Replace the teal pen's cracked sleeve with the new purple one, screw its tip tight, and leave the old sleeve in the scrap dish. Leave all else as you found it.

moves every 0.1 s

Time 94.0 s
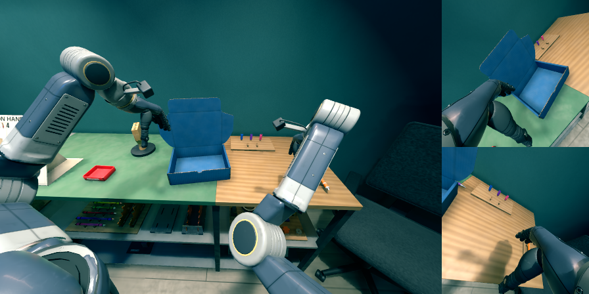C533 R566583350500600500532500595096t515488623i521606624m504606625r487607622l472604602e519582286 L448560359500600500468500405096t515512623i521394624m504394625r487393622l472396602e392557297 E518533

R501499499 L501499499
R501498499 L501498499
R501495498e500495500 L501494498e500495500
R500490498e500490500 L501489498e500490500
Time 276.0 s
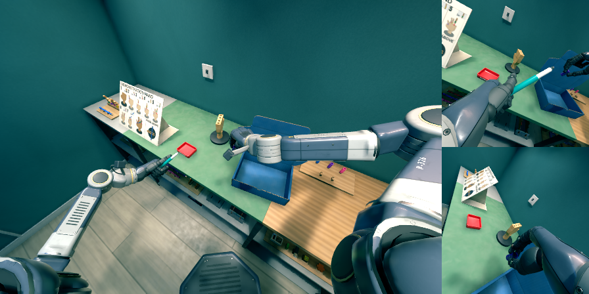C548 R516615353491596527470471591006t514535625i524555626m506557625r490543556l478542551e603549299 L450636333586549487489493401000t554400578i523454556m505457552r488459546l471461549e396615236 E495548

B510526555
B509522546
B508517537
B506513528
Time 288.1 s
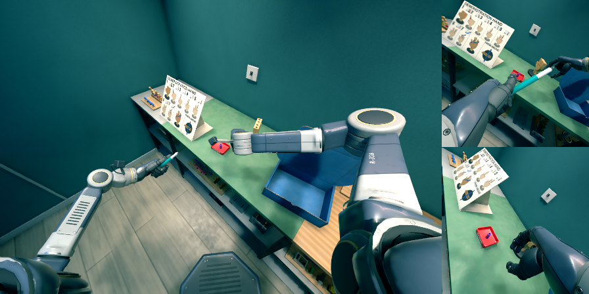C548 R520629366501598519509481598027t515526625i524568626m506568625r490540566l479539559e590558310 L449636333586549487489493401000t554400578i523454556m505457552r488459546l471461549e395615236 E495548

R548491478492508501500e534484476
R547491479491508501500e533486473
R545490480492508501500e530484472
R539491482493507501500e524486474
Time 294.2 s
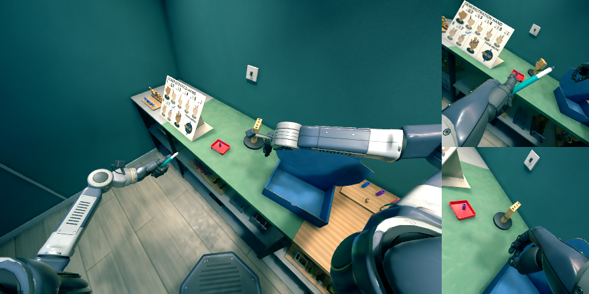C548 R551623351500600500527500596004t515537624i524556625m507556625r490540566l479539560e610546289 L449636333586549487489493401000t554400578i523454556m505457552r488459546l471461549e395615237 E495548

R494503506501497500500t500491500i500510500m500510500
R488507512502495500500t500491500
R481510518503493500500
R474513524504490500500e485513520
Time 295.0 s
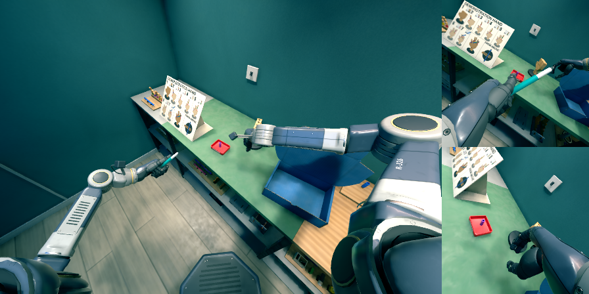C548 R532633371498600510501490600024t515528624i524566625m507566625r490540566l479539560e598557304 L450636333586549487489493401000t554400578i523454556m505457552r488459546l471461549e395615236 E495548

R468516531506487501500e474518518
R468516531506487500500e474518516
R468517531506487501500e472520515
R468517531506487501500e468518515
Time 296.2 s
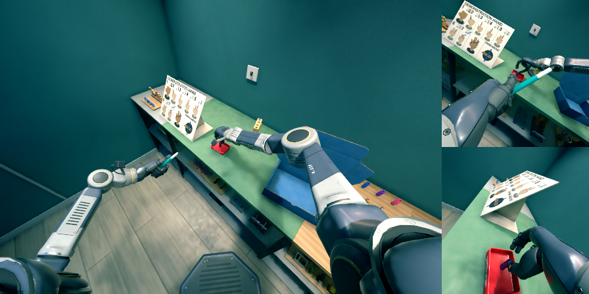C548 R500661407488596525460473587024t515528624i524566625m507566625r490540566l479539560e558580317 L450636333586549487489493401000t554400578i523454556m505457552r488459546l471461549e395615236 E495548

R502517501
R501512499
R500509498
R501505498
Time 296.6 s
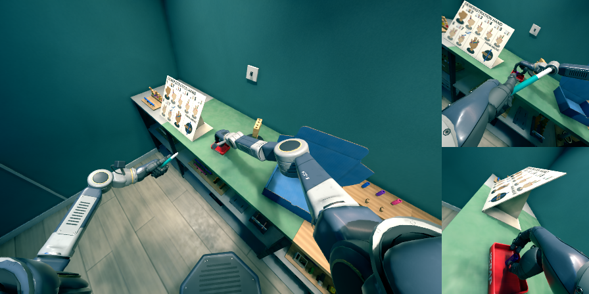C548 R500667408488596525460473587024t515528624i524566625m507566625r490540566l479539560e554588315 L450636333586549487489493401000t554400578i523454556m505457552r488459546l471461549e395615236 E495548

hold
hold
hold
hold
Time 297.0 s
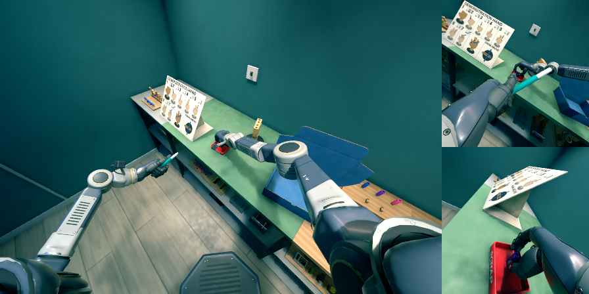C548 R500668408488596525460472587024t515528624i524566625m507566625r490540566l479539560e554588315 L450636333586549487489493401000t554400578i523454556m505457552r488459546l471461549e395615236 E495548

hold
Rt500505500i500496500m500496500
Rt500506500m500495500
Rt500506500i500495500m500495500
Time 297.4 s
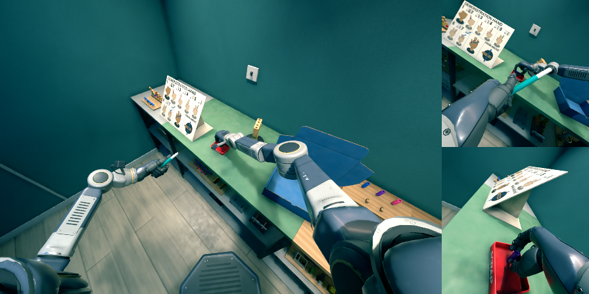C548 R500668408488596525460472587017t515531625i524563625m507563625r490540566l479539560e554588315 L450636333586549487489493401000t554400578i523454556m505457552r488459546l471461549e395615236 E495548

Rt500505500i500495500m500495500
Rt500505500i500495500m500495500
Rt500503500i500495500m500497500
Rt500500499i500495500m500500499
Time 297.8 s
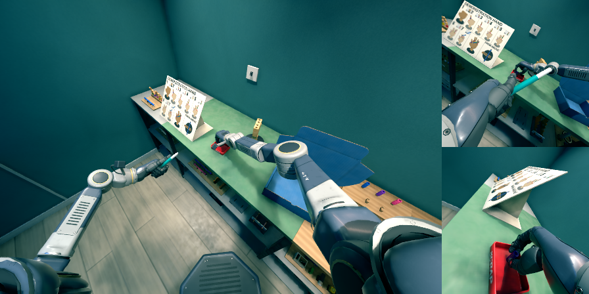C548 R500668408488596525460472587009t515534625i524557626m507559626r490540566l479539560e554588315 L450636333586549487489493401000t554400578i523454556m505457552r488459546l471461549e395615236 E495548

Rt500503499i500498500m500498499
Rt501508498i499499499m499496498r500500499l500500499
Rt501513497i499498499m499494498r500500497l500500498
Rt501511497l501500497
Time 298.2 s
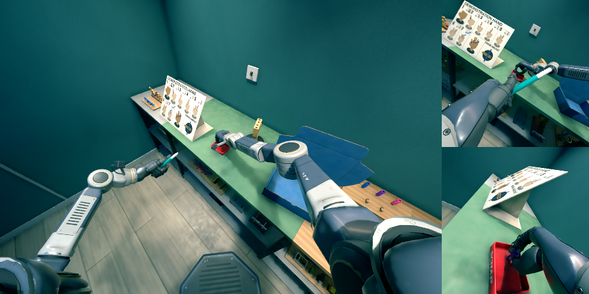C548 R500668408488596525460472587007t515536625i524557626m506559625r490540564l479539558e554588315 L450636333586549487489493401000t554400578i523454556m505457552r488459546l471461549e395615236 E495548

Rt500509497i499496498r500500497
R501498497500501500500m500494498r500500497l501501497
hold
R500498498i499497499r500500497l500500498
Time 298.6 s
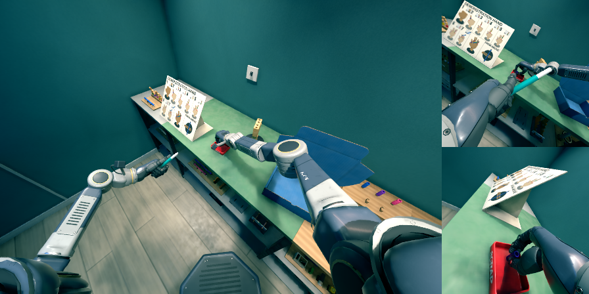C548 R500668408489596525461473588007t515536624i524556625m506559626r491540561l479540555e554587315 L450636333586549487489493401000t554400578i523454556m505457552r488459546l471461549e395615236 E495548

R500498498502499498500r500500497l500500498
R500497497503498496500
R500496496503497494500r499501497l500501498
R500497496504497493500
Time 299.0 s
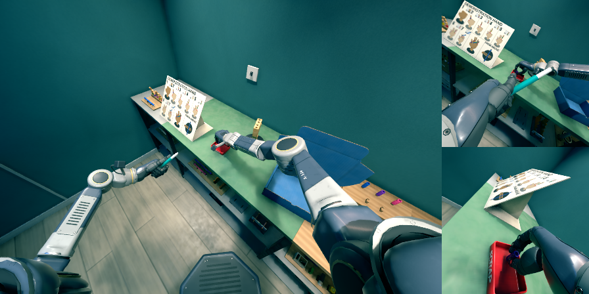C548 R500667408493596528456472586007t515536624i524557625m506559626r490540558l479540553e553585316 L450636333586549487489493401000t554400578i523454556m505457552r488459546l471461549e395615236 E495548

R500497495505498493500e503502500
R500498494506497491500t499509497r500501499l500501499
R500500494509495487500
R500501494511494484500
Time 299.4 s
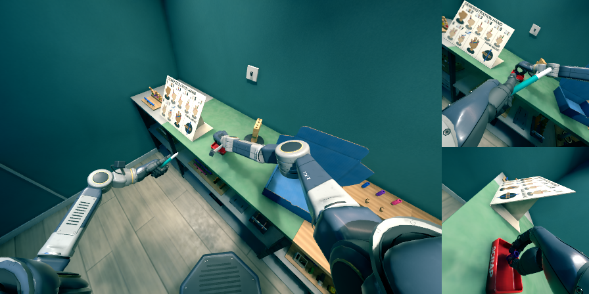C548 R500667406508592539446472579007t515536624i523557625m506559626r490542557l478541551e555588315 L450636333586549487489493401000t554400578i523454556m505457552r488459546l471461549e395615236 E495548

R500501494512493481500t500510497r500501499
R500503493514492479500i499496499
R499504492515492478500m500494497r500501499
R500504492514492478500t500511497m500493497e489505498
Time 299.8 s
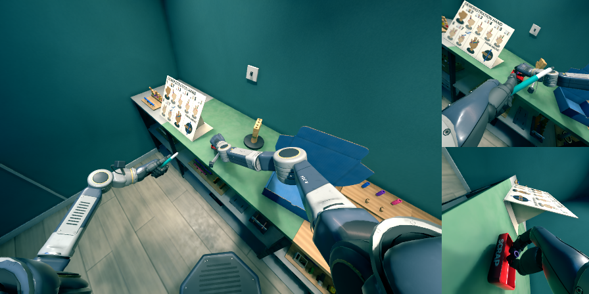C548 R501668405530575558429477567007t515536624i523556625m506559626r490543556l478541551e554593313 L450636333586549487489493401000t554400578i523454556m505457552r488459546l471461549e395615236 E495548

R500503493512493481500
R500502495510494485500
R501502496507496489500t500512496
R501501497504498493500i499496498
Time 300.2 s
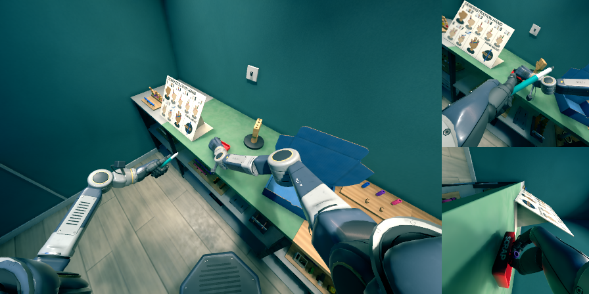C548 R501669403540560570420485558006t515536625i523556625m506559626r490543556l478541551e551594312 L450636333586549487489493401000t554400578i523454556m505457552r488459546l471461549e395615236 E495548

R501500498502499497500
hold
hold
hold
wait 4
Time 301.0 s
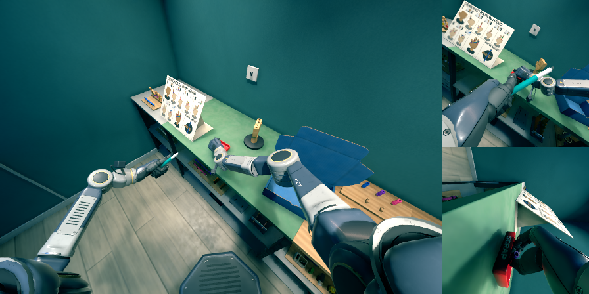C548 R501669403540558571419486558006t515536625i523556625m506559626r490543556l478541551e551595312 L450636333586549487489493401000t554400578i523454556m505457552r488459546l471461549e395615236 E495548

Rt500507498i500497500m500496499
Rt500501500i500499500m500499500
Rt500499500i500501500m500501500
Rt500498500i500503500m500502500
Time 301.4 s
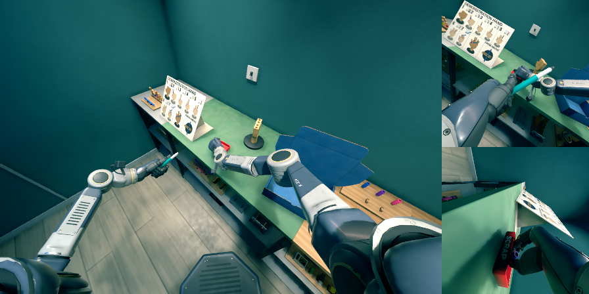C548 R501669403540558571419486558009t515534625i524557625m506560626r490543556l478541551e551595312 L450636333586549487489493401000t554400578i523454556m505457552r488459546l471461549e395615236 E495548

Rt500497499i500504499m500504499
Rt500493500i500507500m500506500r500499501l500499501
Rt500492499i500509500m500507499r500497503l500499504
Rt500494500i500506501m500504500r500498506l500499503
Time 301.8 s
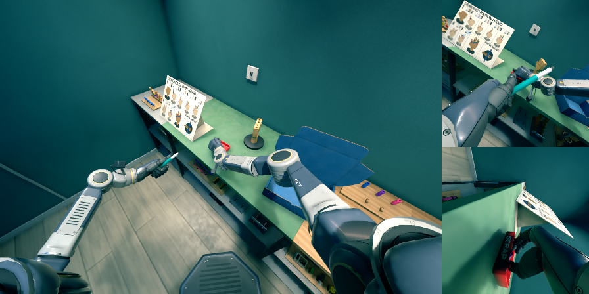C548 R501669403540558571419486558022t515529624i524564625m506566626r490541557l478541553e551595312 L450636333586549487489493401000t554400578i523454556m505457552r488459546l471461549e395615236 E495548

Rr500499504l501499506
Ri500501500r500500503
Rr500500502l501499504
Rr500500502
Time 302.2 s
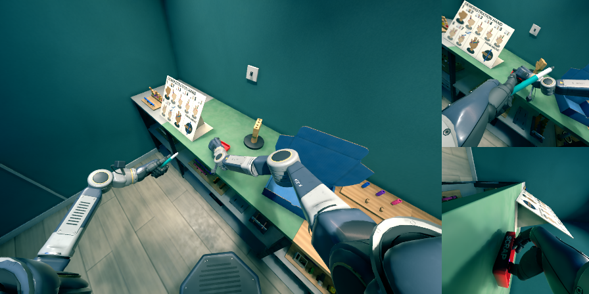C548 R501669403540558571419486558027t514526624i524567625m506568626r490540562l479539558e551595312 L450636333586549487489493401000t554400578i523454556m505457552r488459546l471461549e395615236 E495548

Rr500500502
Rr500500502
R501498499r500500502
R500494497r500500502
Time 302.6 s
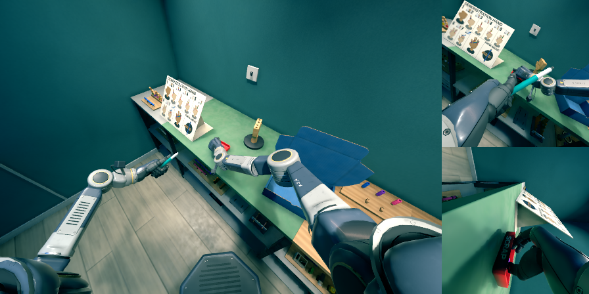C548 R501668403540558571419486557027t514526624i524568625m506568626r490540565l479539559e551594312 L450636333586549487489493401000t554400578i523454556m505457552r488459546l471461549e395615236 E495548

R499487494
R497481491500501501500
R498477489499504503500
R500473487495510508500e511486506
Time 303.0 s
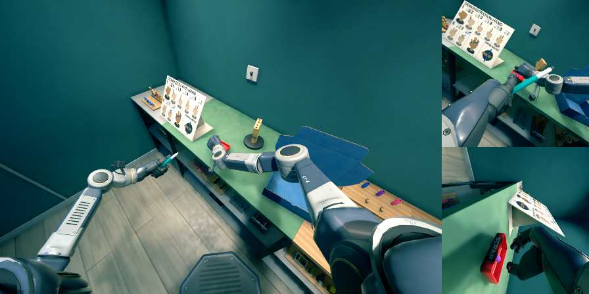C548 R499660399541561568423484562027t514526624i524568625m506567626r490540566l479539559e556591314 L450636333586549487489493401000t554400578i523454556m505457552r488459546l471461549e395615236 E495548

R503470487493516513500e510485506
R504470486492520516500
R505470485491521517500
R506469486490521518500
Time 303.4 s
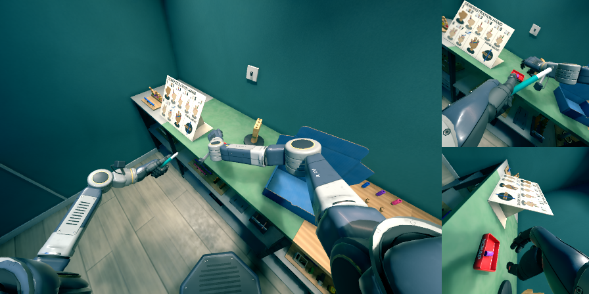C548 R501647392540579547449477583027t514526624i524568625m506567626r490540566l479539559e561586315 L450636333586549487489493401000t554400578i523454556m505457552r488459546l471461549e395615236 E495548

R509470485490522518500e509492501
R515470481490522517500e514493500
R524473477491520516500e524497496
R534477473492518515500e535500491
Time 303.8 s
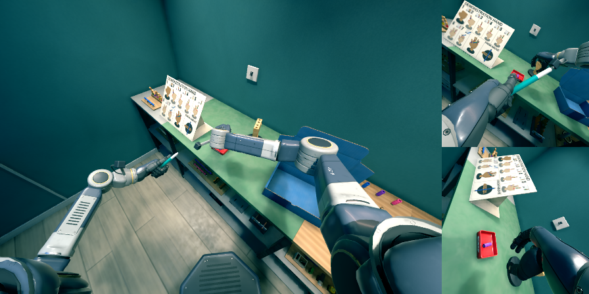C548 R508635382529593524483480597027t514526624i524568625m506567626r490540566l479539559e569584314 L450636333586549487489493401000t554400578i523454556m505457552r488459546l471461549e396615236 E495548

R541482471493516513500e539502487
R544486471494513510500e542504482
R545488471495511509500e541505478
R545489471495511508500e539505475
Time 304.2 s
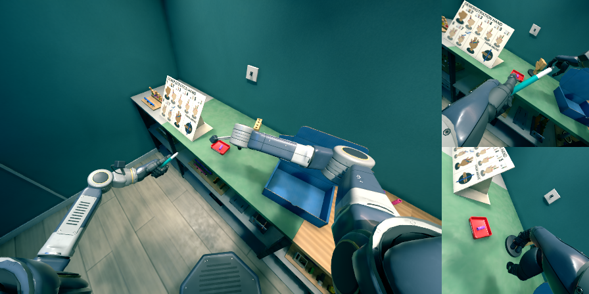C548 R526629369516598512504487599027t514526624i524568625m506567626r490540566l479539559e587585306 L449636333586549487489493401000t554400578i523454556m505457552r488459546l471461549e395615236 E495548

R545489470495511508500e537505472
R545489470495511509500e536506468
R543490472495511508500e532505468
R537491476495509507500
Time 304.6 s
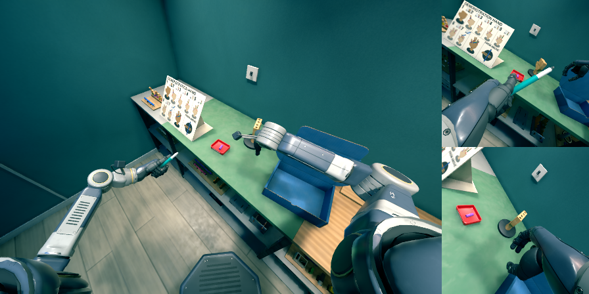C548 R544624356505600504521495598027t514526624i524568625m506567626r490540566l479539559e603587292 L449636333586549487489493401000t554400578i523454556m505457552r488459546l471461549e395615237 E495548

R529493481496507506500
R519495488497505504500
R510497493498503502500
R504499497
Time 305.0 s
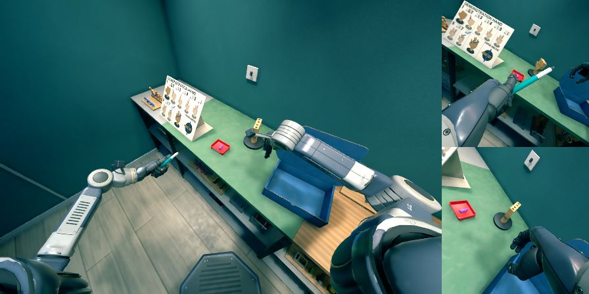C548 R551623351500600500527500596027t514526624i524568625m506567626r490540566l479539559e609589284 L449636334586549487489493401000t554400578i523454556m505457552r488459546l471461549e395615237 E495548

hold
hold
hold
B497495495
B490486484
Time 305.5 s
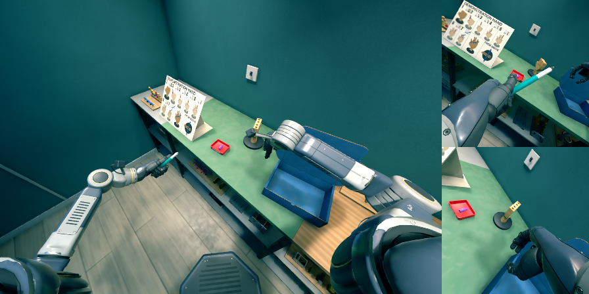C548 R552623351500600500527500596027t514526624i524568625m506567626r490540566l479539559e610589283 L450636333586549487489492401000t554400578i523454556m505457552r488459546l471461549e396615236 E495548

B481474471
B473465459
B468458451
B465454447
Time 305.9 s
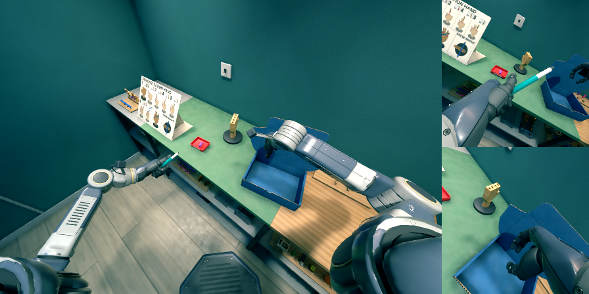C548 R552623351500600500527500596027t515526624i524568625m506567626r490540566l479539559e610589282 L450636333586549487489493401000t554400578i523454556m505457552r488459546l471461549e395615236 E495548

B465453447
B467456449
B471462455
B476470464
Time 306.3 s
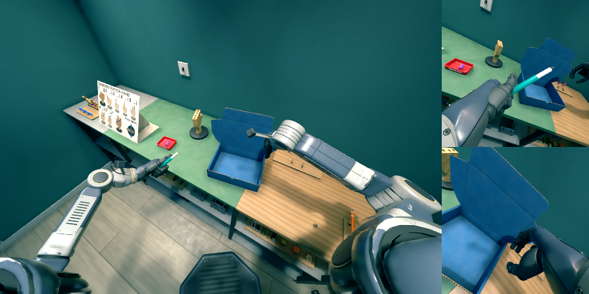C548 R551623352499600500527500596027t515526624i524568625m506567626r490540566l479539559e608589284 L449636333586550487489493401000t554400578i523454556m505457552r488459546l471461549e394615237 E495548

B484479475
R496499499 B493490488
hold
hold
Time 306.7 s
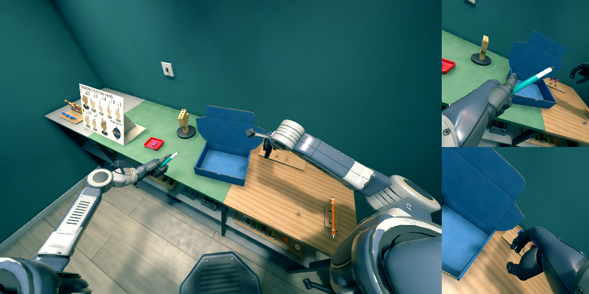C548 R550623352499600500527500596027t515526624i524568625m506567626r490540566l479539559e607589285 L448635334586550487489493401000t554400578i523454556m505457552r488459546l471461549e393615238 E495548

hold
hold
hold
hold
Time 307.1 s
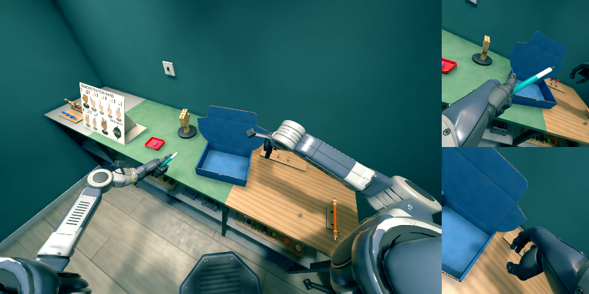C548 R551623351500600500527500596027t515526624i524568625m506567626r490540566l479539559e609589283 L449636333586549487489493401000t554400578i523454556m505457552r488459546l471461549e395615237 E495548

hold
hold
hold
R504501500
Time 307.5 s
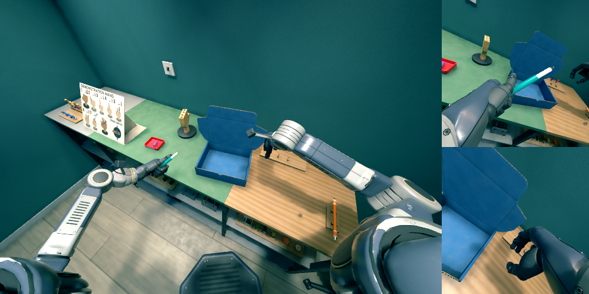C548 R551623351500600500527500596027t515526624i524568625m506567626r490540566l479539559e609589283 L450636333586549487489493401000t554400578i523454556m505457552r488459546l471461549e395615237 E495548

R510502502500499500500
R518505505500498500500
R525507508500497500500
R533510512500496500500e511500480
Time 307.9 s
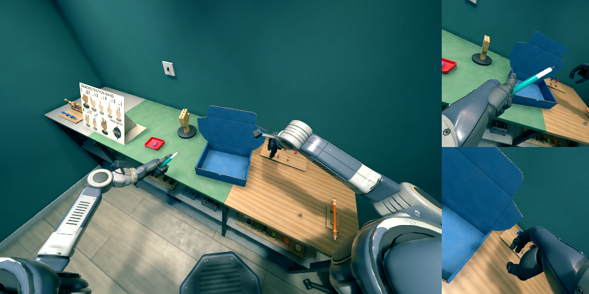C548 R559625354500600500525500597027t515526624i524568625m506567626r490540566l479539559e612590278 L449636333586549487489493401000t554400578i523454556m505457552r488459546l471461549e395615237 E495548

R538512516501495500500e511499479
R540513520501495500500e508499484
R538513523500495500500e504499492
R535513528500496500500e500499501
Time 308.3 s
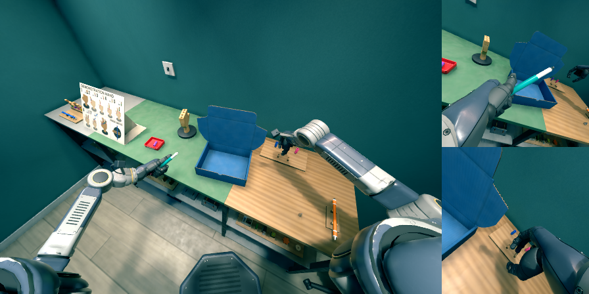C548 R576631363500600499517501599027t515526624i524568625m506567626r490540566l479539559e615589272 L449636334586549487489493401000t554400578i523454556m505457552r488459546l471461549e395615237 E495548

R531513533501498500500e496498510
R526512537501498500500e492498519
R521511540e489496525
R517510541e485495530
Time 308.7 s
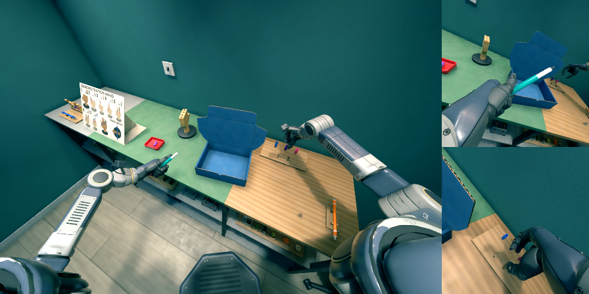C548 R587636377500600499514501599027t515526624i524568625m506567626r490540566l479539559e612587279 L449636334586549487489493401000t554400578i523454556m505457552r488459546l471461549e395615237 E495548

R515509540e482494532
R512508535
R508506528
R505503519
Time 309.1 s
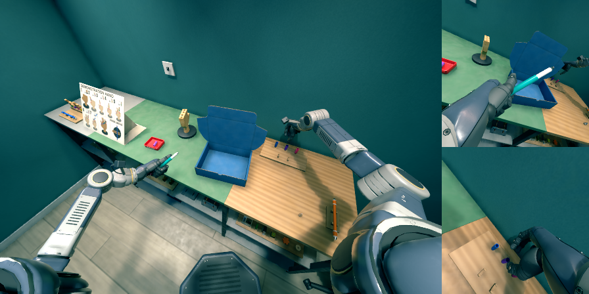C548 R594641393500600499514501599027t515526624i524568625m506567626r490540566l479539559e605585291 L449636333586549487489493401000t554400578i523454556m505457552r488459546l471461549e395615236 E495548

R502501511
R501500504
hold
hold
hold
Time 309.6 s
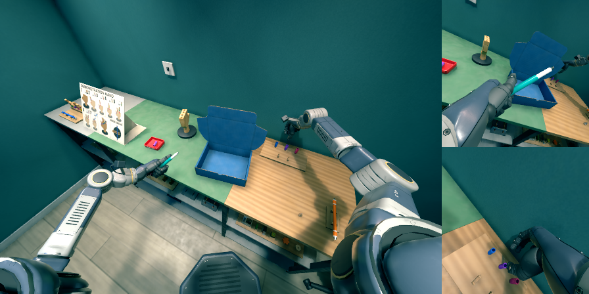C548 R596642398500600500514500599027t515526624i524568625m506567626r490540566l479539559e603585294 L449636333586549487489493401000t554400578i523454556m505457552r488459546l471461549e395615236 E495548

hold
R498500499
hold
hold
hold
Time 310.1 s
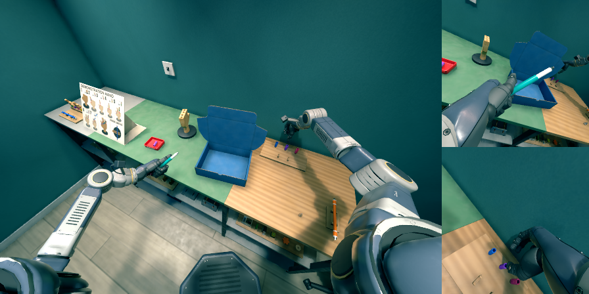C548 R595642398500600500514500599027t515526624i524568625m506567626r490540566l479539559e602585294 L449636333586549487489493401000t554400578i523454556m505457552r488459546l471461549e395615236 E495548

R502503498
R505509497500501500500
R509519495500502500500
R512527494500503500500
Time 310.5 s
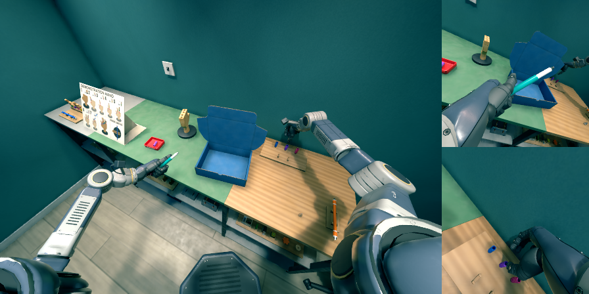C548 R598647397500600500515500599027t515526624i524568625m506567626r490540566l479539559e602587293 L449636333586549487489493401000t554400578i523454556m505457552r488459546l471461549e395615236 E495548

R510528495
R506525496
R502520497e495505502
R500516498
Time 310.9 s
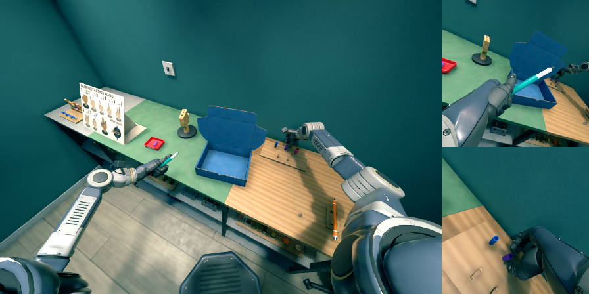C548 R601657395500600500517500599027t515526624i524568625m506567626r490540566l479539559e600592292 L449636333586549487489493401000t554400578i523454556m505457552r488459546l471461549e395615236 E495548

R500512499
R500510499
R500505499
hold
